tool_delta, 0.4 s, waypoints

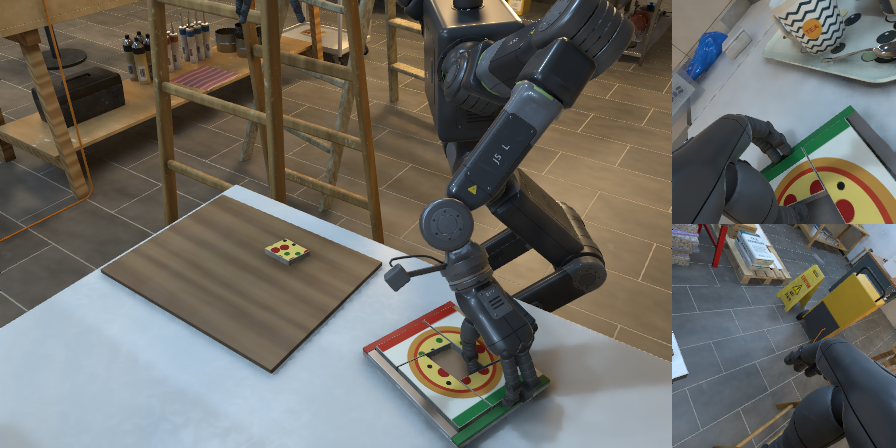R -130 333 1203, 0 100 0, -100 0 1, 96, tips 15 -12 123, 21 106 124, 4 106 125, -13 107 122, -28 104 102. L 209 625 524, 10 99 -6, -57 11 82, 53, tips 15 -14 124, 24 -82 125, 6 -82 126, -10 -43 56, -22 -42 51. Base. Camera 654, 0 57 82, 100 0 0

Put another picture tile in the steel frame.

R500500500500500500500 L500499490500500500507t500507500i500499500m500499500r500501500l500500500 B500500500
